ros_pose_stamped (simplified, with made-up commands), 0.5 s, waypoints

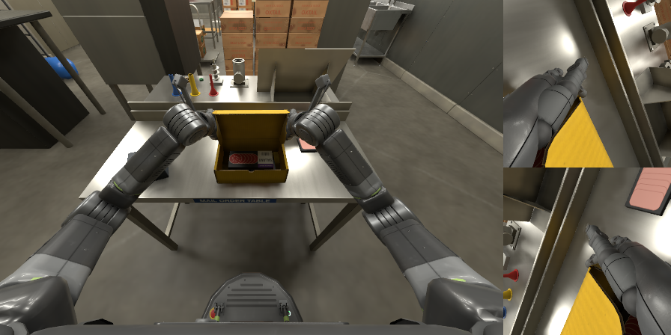R 593 -66 205, 62 76 -22, 51 -59 -62, 7, tips 56 104 74, 22 100 126, 4 153 102, -17 145 98, -40 123 85. L 593 64 205, 61 -76 -22, -51 -59 62, 11, tips 55 -104 75, 22 -105 123, 4 -154 102, -17 -145 97, -39 -124 84. Base. Head 0 47. Camera 97 0 527, 64 0 -76, 0 -100 0
right_pose: {position: {x: 0.5929, y: -0.0655, z: 0.2048}, orientation: {x: -0.776, y: -0.076, z: -0.440, w: 0.445}}
right_gripper: {position: 0.0072}
right_thumb: {thumb_x: 0.0557, thumb_y: 0.1040, thumb_z: 0.0743}
right_index: {index_x: 0.0218, index_y: 0.0998, index_z: 0.1256}
right_middle: {middle_x: 0.0039, middle_y: 0.1527, middle_z: 0.1024}
right_ring: {ring_x: -0.0174, ring_y: 0.1452, ring_z: 0.0976}
right_little: {little_x: -0.0398, little_y: 0.1235, little_z: 0.0848}
left_pose: {position: {x: 0.5931, y: 0.0644, z: 0.2048}, orientation: {x: 0.776, y: -0.079, z: 0.438, w: 0.446}}
left_gripper: {position: 0.0107}
left_thumb: {thumb_x: 0.0555, thumb_y: -0.1036, thumb_z: 0.0747}
left_index: {index_x: 0.0216, index_y: -0.1049, index_z: 0.1233}
left_middle: {middle_x: 0.0040, middle_y: -0.1539, middle_z: 0.1016}
left_ring: {ring_x: -0.0174, ring_y: -0.1449, ring_z: 0.0974}
left_little: {little_x: -0.0387, little_y: -0.1243, little_z: 0.0839}
base: {forward: 0.0000, left: 0.0000, turn_left: 0.000}
head: {pan: -0.001, tilt: 0.819}

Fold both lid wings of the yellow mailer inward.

right_pose: {position: {x: 0.5530, y: -0.0611, z: 0.1738}, orientation: {x: -0.753, y: -0.159, z: -0.436, w: 0.468}}
right_gripper: {position: 0.0060}
right_thumb: {thumb_x: 0.0556, thumb_y: 0.1041, thumb_z: 0.0742}
right_index: {index_x: 0.0198, index_y: 0.0997, index_z: 0.1256}
right_middle: {middle_x: 0.0040, middle_y: 0.1529, middle_z: 0.1023}
right_ring: {ring_x: -0.0178, ring_y: 0.1451, ring_z: 0.0978}
right_little: {little_x: -0.0401, little_y: 0.1230, little_z: 0.0853}
left_pose: {position: {x: 0.5535, y: 0.0612, z: 0.1738}, orientation: {x: 0.753, y: -0.162, z: 0.432, w: 0.469}}
left_gripper: {position: 0.0103}
left_thumb: {thumb_x: 0.0563, thumb_y: -0.1037, thumb_z: 0.0746}
left_index: {index_x: 0.0204, index_y: -0.1048, index_z: 0.1231}
left_middle: {middle_x: 0.0040, middle_y: -0.1548, middle_z: 0.1012}
left_ring: {ring_x: -0.0177, ring_y: -0.1433, ring_z: 0.0989}
left_little: {little_x: -0.0400, little_y: -0.1230, little_z: 0.0853}
base: {forward: -0.0002, left: 0.0000, turn_left: 0.000}
head: {pan: 0.001, tilt: 0.817}
